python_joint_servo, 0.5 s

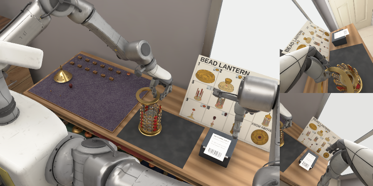R joints 62 121 -61 109 -71 51 -172, 474 -500 322, -1 0 -100, 100 0 -1, 104, tips 9 -10 133, 25 112 135, 6 113 135, -11 113 131. L joints 126 16 -138 89 20 11 120, 606 -167 169, -4 7 -100, -46 88 8, 7, tips 16 -34 134, 25 -57 136, 7 -57 135, -11 -47 60. Torso joints 679. Base. Camera -176 -509 939, 65 37 -67, 50 -86 2
right.servo_j([1.082, 2.116, -1.057, 1.898, -1.238, 0.898, -3.003])
right.gripper.move(0.104)
right.move_thumb(0.009, -0.010, 0.133)
right.move_index(0.025, 0.112, 0.135)
right.move_middle(0.006, 0.113, 0.135)
right.move_ring(-0.011, 0.113, 0.131)
left.servo_j([2.198, 0.282, -2.405, 1.556, 0.355, 0.200, 2.090])
left.gripper.move(0.007)
left.move_thumb(0.016, -0.034, 0.134)
left.move_index(0.025, -0.057, 0.136)
left.move_middle(0.007, -0.057, 0.135)
left.move_ring(-0.011, -0.047, 0.060)
torso.move(0.679)
base.move(0.000, 0.000, 0.000)

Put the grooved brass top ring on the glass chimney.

right.servo_j([1.082, 2.116, -1.055, 1.900, -1.240, 0.898, -3.000])
right.move_middle(0.007, 0.113, 0.135)
left.servo_j([2.248, 0.176, -2.432, 1.591, 0.435, 0.105, 2.213])
left.gripper.move(0.000)
left.move_thumb(0.019, -0.066, 0.121)
left.move_index(0.022, -0.041, 0.128)
left.move_middle(0.006, -0.045, 0.128)
left.move_ring(-0.011, -0.046, 0.060)
